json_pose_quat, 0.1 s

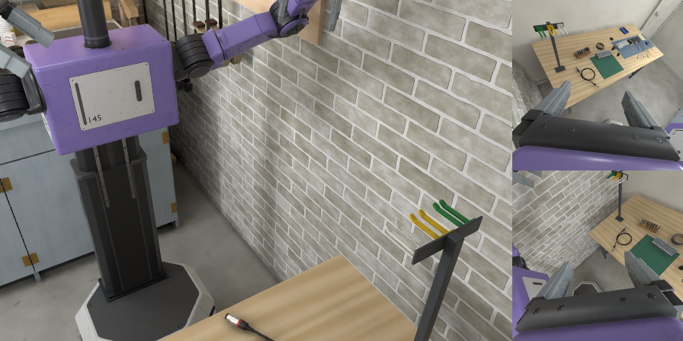R 419 -183 610, 37 66 -65, 84 -54 -8, 94. L 473 331 595, 57 -54 -62, -63 -77 10, 94. Base. Camera 1263 -258 929, -69 41 -59, 51 86 1
{"right": {"position": [0.419, -0.183, 0.610], "rotation": [0.228, -0.807, -0.420, -0.347], "gripper": 0.094}, "left": {"position": [0.473, 0.331, 0.595], "rotation": [0.188, 0.854, -0.284, 0.394], "gripper": 0.094}, "base": [0.000, 0.000, 0.000]}

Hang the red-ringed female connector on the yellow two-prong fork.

{"right": {"position": [0.426, -0.186, 0.608], "rotation": [0.230, -0.807, -0.419, -0.345]}, "left": {"position": [0.481, 0.326, 0.593], "rotation": [0.188, 0.855, -0.284, 0.391]}, "base": [0.042, -0.002, -0.097]}
